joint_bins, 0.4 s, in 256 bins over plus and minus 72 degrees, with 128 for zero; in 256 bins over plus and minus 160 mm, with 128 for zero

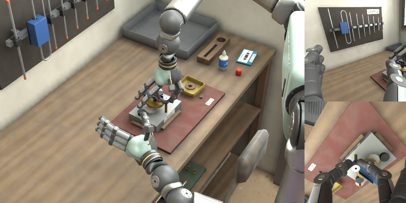R joints 108 36 -115 112 -71 7 142, 486 -176 113, 0 0 -100, 92 38 1, 9, tips 0 -15 144, 23 100 132, 0 11 146, -23 99 131. L joints 0 9 5 114 -50 0 101, 577 72 224, 66 -74 14, -70 -67 -24, 126, tips 0 76 145, 23 -74 147, 0 -74 147, -23 -74 147. Torso joints 679. Base. Camera 277 1133 1249, 15 -74 -65, -98 -19 -1

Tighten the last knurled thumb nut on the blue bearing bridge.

128 128 128 128 128 128 128 48 128 126 128 128 128 128 128 129 128 128 129 127 128 128 128 128 128 128 128 255 128 128 128 128 128 128 128 128 128 128 128 128 128 128 128 128
